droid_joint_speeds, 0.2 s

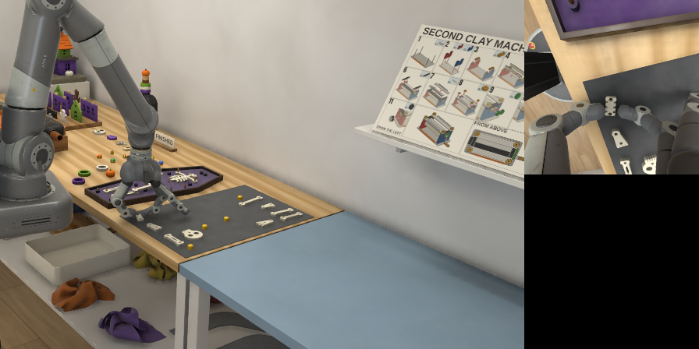R joints -32 7 -34 144 -1 35 -13, 368 -8 12, 0 0 -100, 100 -9 0, 19, tips 0 -22 158, 30 124 158, 0 20 160, -30 125 157. Torso joints 646. Base. Camera -275 -1666 786, 50 80 -34, 86 -51 7

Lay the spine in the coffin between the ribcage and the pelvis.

[0.03, 0.05, 0.02, 0.02, 0.08, -0.06, -0.05, 0.88, 0.000, 0.000, 0.000, 0.000, 0.000, 0.000, 0.000, 0.000, 0.000, 0.000, 0.000, 0.000, 0.000, 0.000, 0.000, 0.00]
